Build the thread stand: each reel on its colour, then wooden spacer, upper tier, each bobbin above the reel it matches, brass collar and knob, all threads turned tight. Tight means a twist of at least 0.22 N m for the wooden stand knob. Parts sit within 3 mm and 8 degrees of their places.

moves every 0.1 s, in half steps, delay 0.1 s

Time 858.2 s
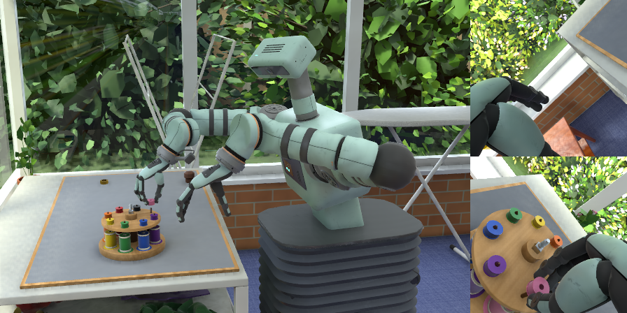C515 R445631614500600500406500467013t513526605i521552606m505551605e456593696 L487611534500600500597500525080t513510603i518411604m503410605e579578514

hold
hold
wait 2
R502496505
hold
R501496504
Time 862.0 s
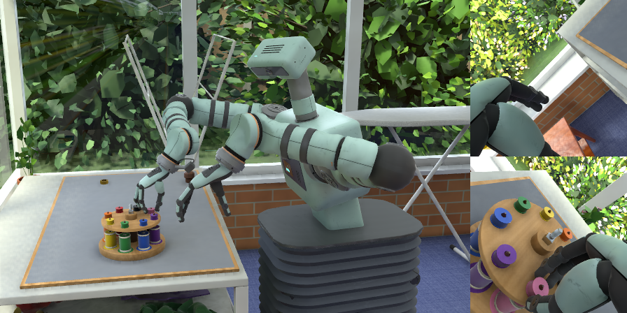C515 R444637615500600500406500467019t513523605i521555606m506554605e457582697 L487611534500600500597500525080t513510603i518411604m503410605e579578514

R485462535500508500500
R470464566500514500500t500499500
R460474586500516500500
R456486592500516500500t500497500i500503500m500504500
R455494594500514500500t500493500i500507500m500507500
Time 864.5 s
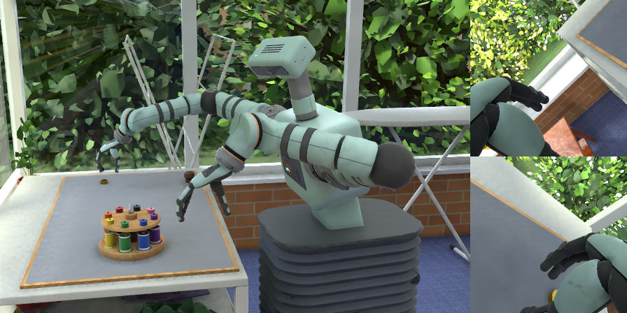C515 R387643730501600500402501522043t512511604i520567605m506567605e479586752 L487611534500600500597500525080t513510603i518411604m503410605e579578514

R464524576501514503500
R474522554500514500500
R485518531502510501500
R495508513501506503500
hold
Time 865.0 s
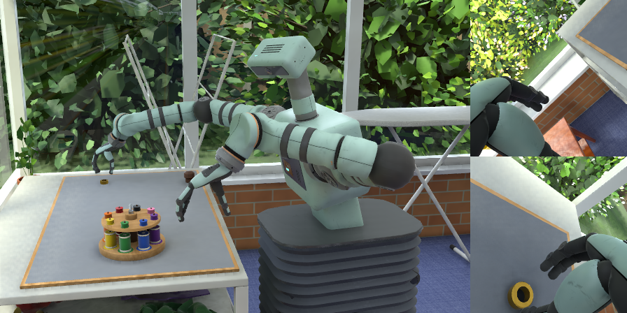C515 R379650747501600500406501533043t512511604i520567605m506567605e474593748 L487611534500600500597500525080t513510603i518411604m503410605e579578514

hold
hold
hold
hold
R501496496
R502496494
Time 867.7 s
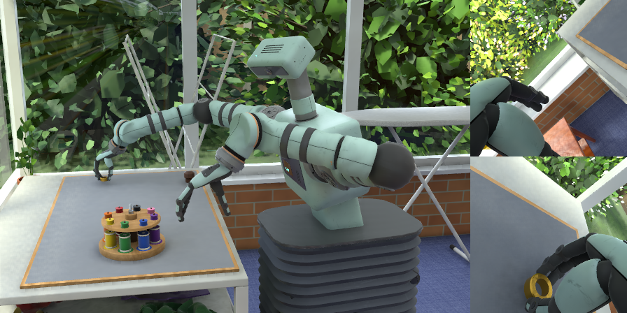C515 R380653742500600500406500534023t513522604i520557605m505557605e474592748 L487610534500600500597500525080t513510603i518411604m503410605e579578514

R538464407501496498500m500493498
R539466405501496498500i499492498
R537468403500496500500e490480486
R537470403
R539472404498498499500
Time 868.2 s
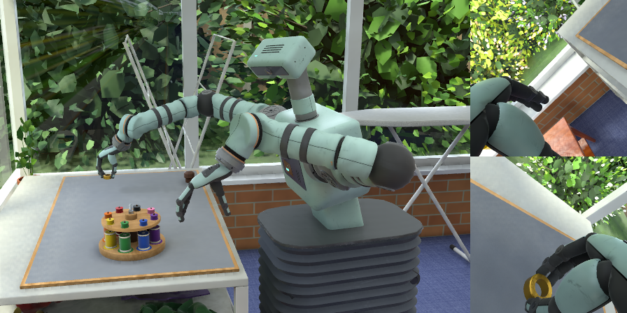C515 R390644717499600501405499530022t512522604i520556605m505556605e475585749 L487611534500600500597500525080t513510603i518411604m503410605e579578514

R539472404499496497500
R539472404
R539474404500498500500
R539476404500496500500
R539476404e472486449
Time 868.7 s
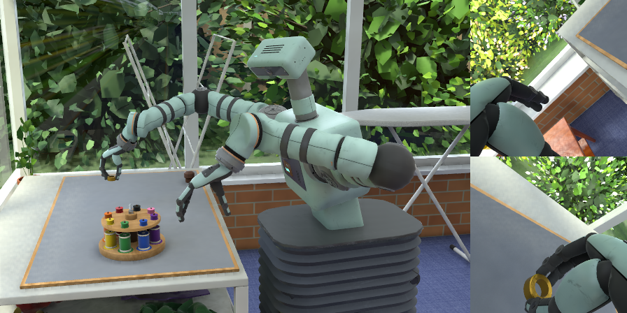C515 R400637690500600501404499528022t512522604i520556605m505556605e470583741 L487611534500600500597500525080t513510603i518411604m503410605e579578514

R539474405498496499500e472482443
R539476405
R539478405500498500500
R539478405500498500500
R539478405498496499500
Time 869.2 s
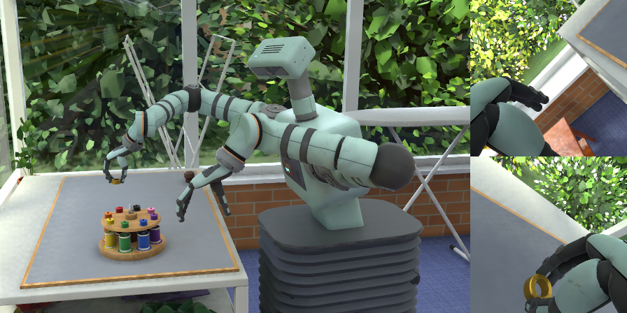C515 R411632663500600501403499525022t512522604i520556605m505556605e463578726 L487611534500600500597500525080t513510603i518411604m503410605e579578514

R539480404
R541480404500496500500
R540480406
R539480405498496499500
R539482405
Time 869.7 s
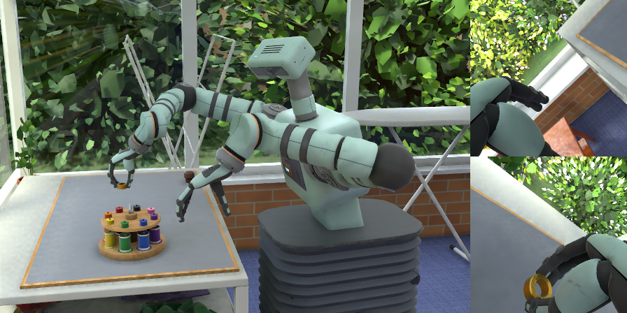C515 R421627635500600501403500522022t512522604i520556605m505556605e459574703 L487611534500600500597500525080t513510603i518411604m503410605e579578514

R538484407500496500500
R537488409
R537492416498496499500
R527498437497496501500
R517502464
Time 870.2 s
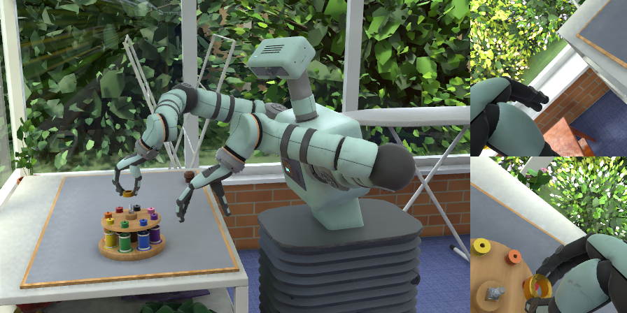C515 R431624609501600501402501519022t512522604i520556605m505556605e462571679 L487611534500600500597500525080t513510603i518411604m503410605e579578514

R509502486
hold
R501498503500498500500t503514496
hold
hold
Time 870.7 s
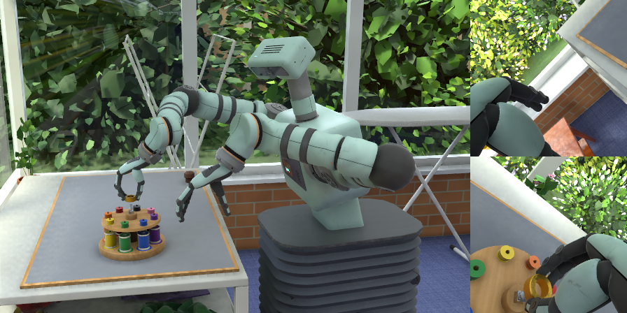C515 R433625604500600501402500518022t512522604i520556605m505556605e463572674 L487611534500600500597500525080t513510603i518411604m503410605e579578514

hold
hold
R502496507
R501496509
Rt500513496
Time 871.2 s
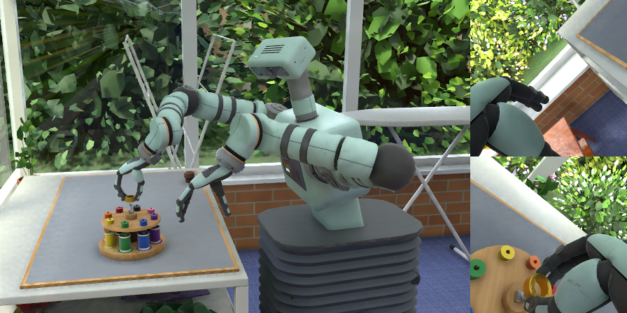C515 R433625604500600501402500517022t514522604i520557605m505556605e463572674 L487611534500600500597500525080t513510603i518411604m503410605e579578514

hold
hold
R501500503
R501504503
R501510503
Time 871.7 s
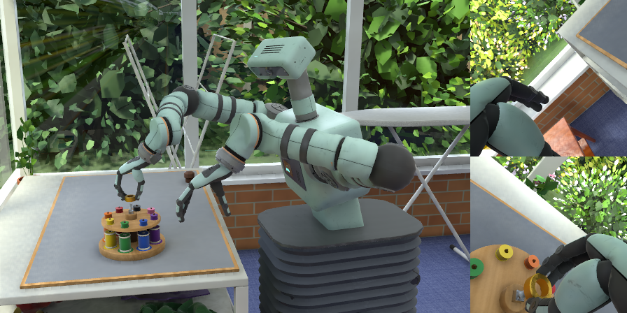C515 R433625604500600501402500517022t513522604i520556605m505556605e463572675 L487611534500600500597500525080t513510603i518411604m503410605e579578514

R501512503
R501512503
R502514501
R504518501
R503520503
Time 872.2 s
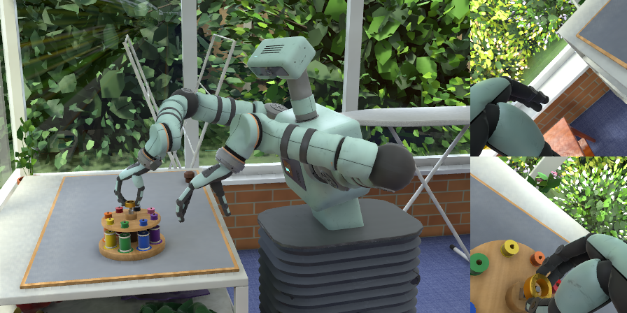C515 R433629604500600501402500517022t513522604i520556605m505556605e462575674 L487611534500600500597500525080t513510603i518411604m503410605e579578514

R501516504
R501510503
hold
R501498503
hold
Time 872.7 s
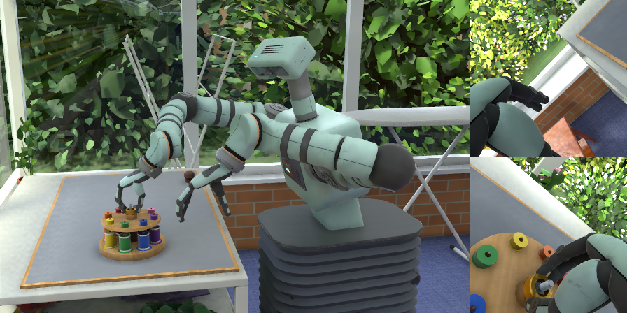C515 R433634604500600501402500517022t513522604i520556605m505556605e462577674 L487611534500600500597500525080t513510603i518411604m503410605e579578514

hold
Rt501507499i499496499m500497499
R501494503t500501500i500500501m500499500
Rt500499500i500501500m500501500
Rt500499500i500502500m500502500
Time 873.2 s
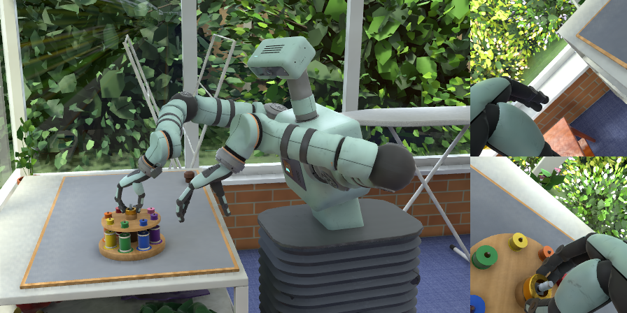C515 R433634604500600501402500517023t513521604i520557605m505556605e462577674 L487611534500600500597500525080t513510603i518411604m503410605e579578514

Rt500498500i500502500m500502500
R502494505t500498500i500503500m500503500
R502482505500502500500t500493500i500507500m500508500
R500470513500506500500t500494500
R496468545500512500500
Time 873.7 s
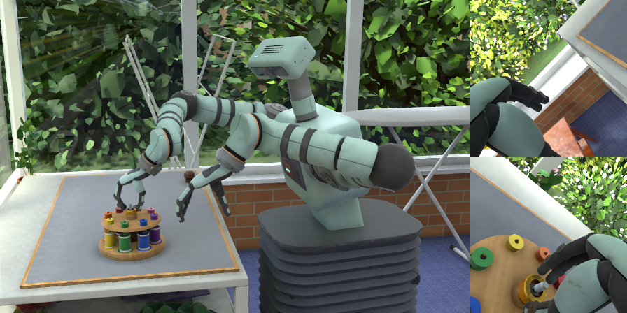C515 R433631605500600501402500519034t512516604i520563606m506562606e462576674 L487611534500600500597500525080t513510603i518411604m503410605e579578514

R494472581500516500500
R494480600498516499500
R495488607500516500500t500498500i500502500m500501500
R497496607501516498500t500493500i500507500m500507500
R500498606501516498500
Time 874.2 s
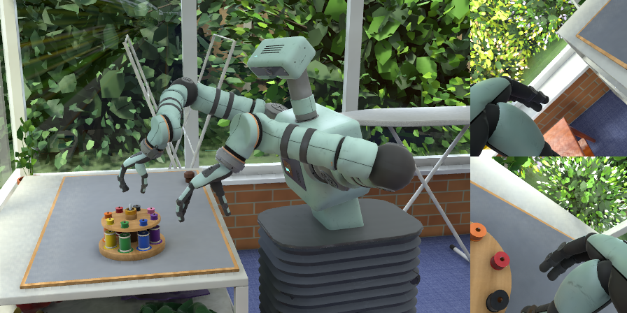C515 R431627628500600500405500532042t512512604i520566606m506566605e461568692 L487611534500600500597500525080t513510603i518411604m503410605e579578514

R501500609502516501500m500505500e505498587
R503500610502514501500
R505502608501514498500
R507504609501514498500
R510506608503514499500
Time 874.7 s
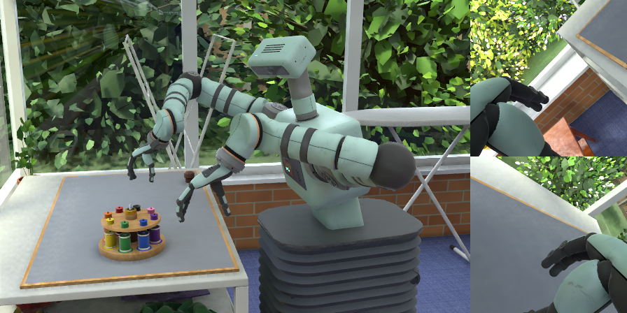C515 R432627657500600499411500545053t512506604i520572606m506572605e463566717 L487611534500600500597500525080t513510603i518411604m503410605e579578514

R512506607503514499500
R514506607500514500500
R517508606500514500500
R519508605501514498500
R521510606503512499500
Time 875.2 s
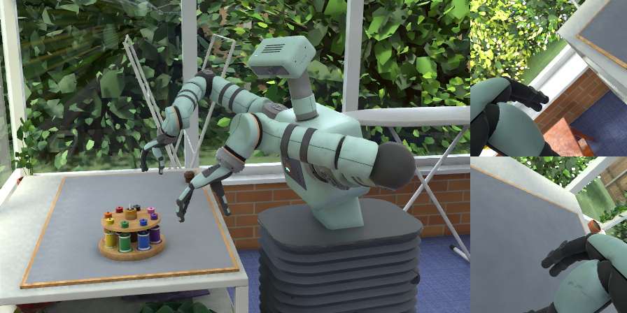C515 R435630686500600499417500556053t512506604i520572606m506572605e474567741 L487611534500600500597500525080t513510603i518411604m503410605e579578514

R524510604502512501500
R525510602500514500500
R527510601501514498500
R530510600503514499500
R532512599502514501500
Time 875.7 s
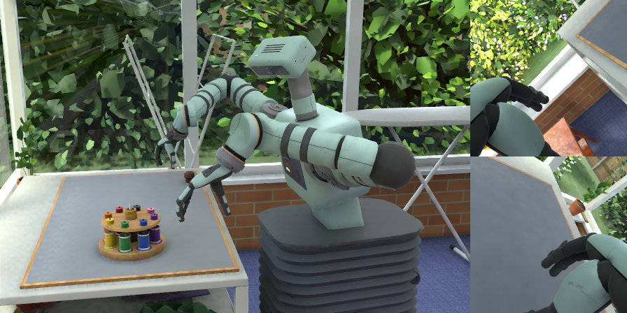C515 R441633712500600499424500565053t512506604i520572606m506572605e495571761 L487611534500600500597500525080t513510603i518411604m503410605e579578514

R533514597500514500500
R535514596500516500500
R537516597500516500500
R539518593500516500500e579510516
R538520584502516501500e567512509
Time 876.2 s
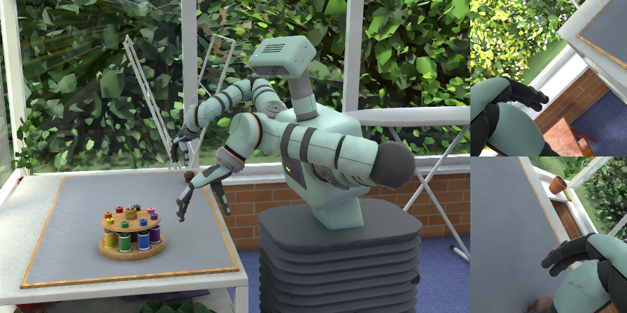C515 R451638742500600499435500576053t512506604i520572606m506572605e520573771 L487611534500600500597500525080t513510603i518411604m503410605e579578514

R527518561502514501500
R515514535501512498500
R507508515
hold
hold
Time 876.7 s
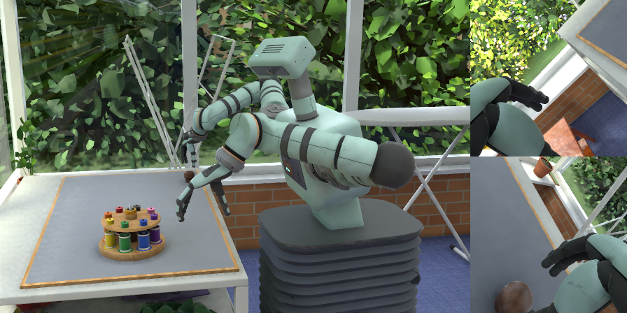C515 R456643754500600500443501582053t512506604i520572606m506572605e531575772 L487611534500600500597500525080t513510603i518411604m503410605e579578514

hold
hold
hold
R501498496
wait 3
R503508499499500502500
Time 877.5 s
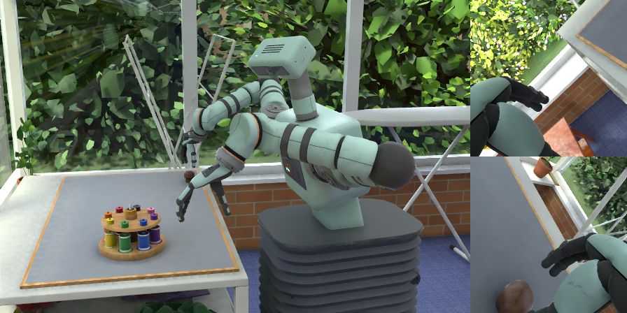C515 R456643753500600500443500582053t512506604i520572606m506572605e530575772 L487611534500600500597500525080t513510603i518411604m503410605e579578514

R503522497
R503532499
R502538501t501504500i500498500m500497500
R502532501t501506500i500496500m500495500
R502520501m500495500
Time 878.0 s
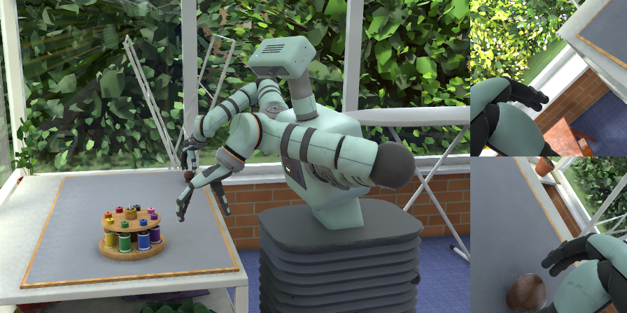C515 R456650753500600500443500582053t512507604i520572606m506572606e527574772 L487611534500600500597500525080t513510603i518411604m503410605e579578514

R502508501t500505500i500495500m500495500
Rt500504500i500495500m500495500
Rt500504500i500495500m500494500
Rt500504500i500495500m500494500
Rt500504500i500494500m500494500
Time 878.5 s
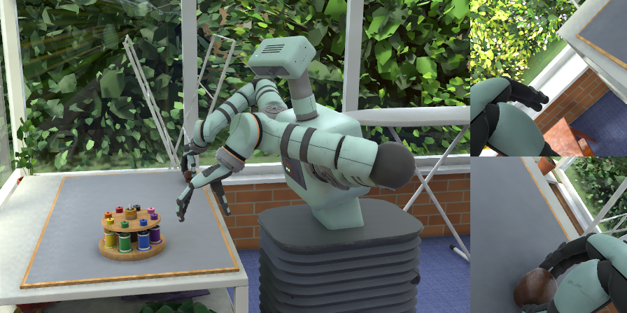C515 R456653753500600500443500582038t513514604i520565606m506564606e525574772 L487611534500600500597500525080t513510603i518411604m503410605e579578514

Rt500499500i500494500m500500499
Rt500505499i500497499m500497498
Rt501516497i499494498m500493497
Rt502526493i499490497m499488496
Rt502520496i499492499m499491498
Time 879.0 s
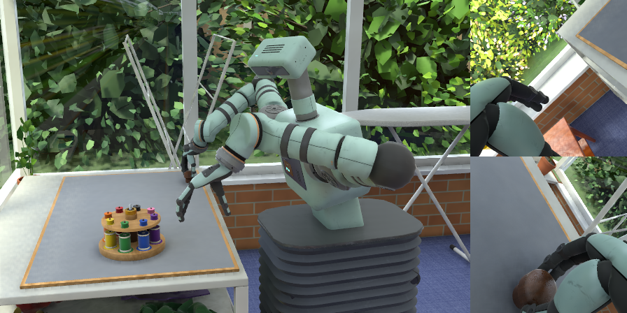C515 R456653753500600500443500582034t513514604i520561605m506561605e525574772 L487611534500600500597500525080t513510603i518411604m503410605e579578514

R503496499t501520495i499490498m499490497
R501488498500496500500
R498478493500490500500t501521495m500490497
R492470476500480500500
R484466456500470500500
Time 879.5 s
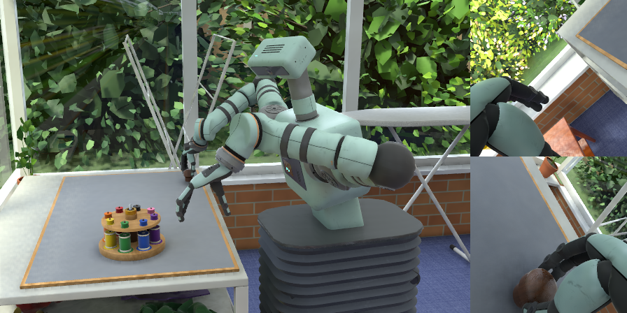C515 R456651752500600500440500580032t513516604i521561605m505560605e526574772 L487611534500600500597500525080t513510603i518411604m503410605e579578514

R476466438500466500500
R470466423500464500500
R468468412500464500500
R468468406499464502500t502523493i498488497m500488496
R469468404499464502500t503526493i498487497m500487496
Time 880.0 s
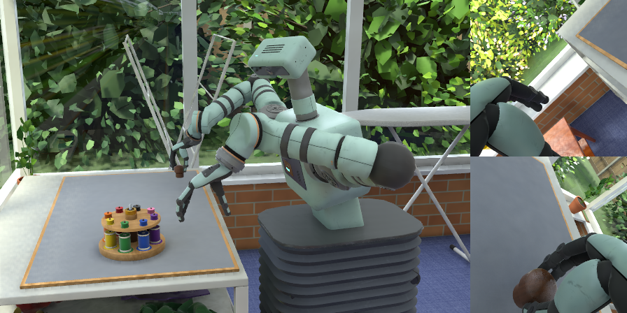C515 R450643736500600500420500560032t513516604i521561605m505560605e518574770 L487611534500600500597500525080t513510603i518411604m503410605e579578514

R470470402500464500500t503527492i498486497
R473472399500464500500
R475472398497464501500
R475472398497464501500e430482458
R477472398500466500500e429480451
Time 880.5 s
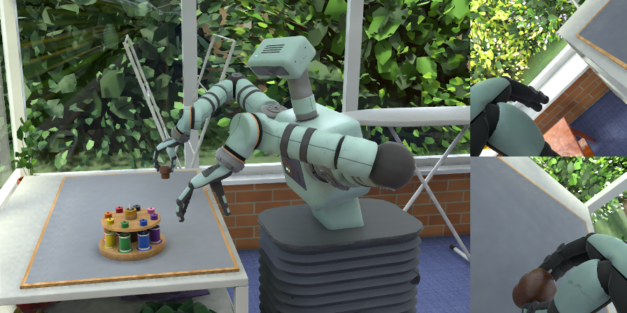C515 R440635706500600500403500526032t513516604i520561606m505560605e499573764 L487611534500600500597500525080t513510603i518411604m503410605e579578514

R480472397500466500500e431484445
R484476396498466499500
R486476397497466501500
R486476397497466501500
R489476396499466502500
